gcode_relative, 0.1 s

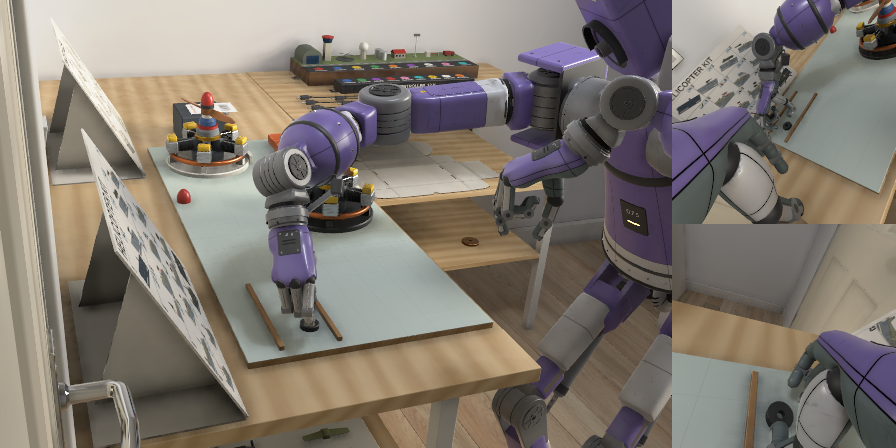R 661 -136 33, -17 13 -98, 61 79 0, 25, tips 17 19 106, 16 74 108, 6 43 74, -10 40 66. L 462 70 214, 0 0 -100, -65 76 0, 18, tips 15 -25 125, 15 -70 126, 6 -44 74, -10 -40 66. Base. Camera 1300 679 675, -58 -70 -43, -79 62 6

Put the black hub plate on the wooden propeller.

T1 G91 G1 X0.8 Y-0.8 Z-7.2 A0.0 B0.0 C0.0 S25.2
T2 G91 G1 X0.0 Y0.0 Z0.0 A0.0 B0.0 C0.0 S17.2
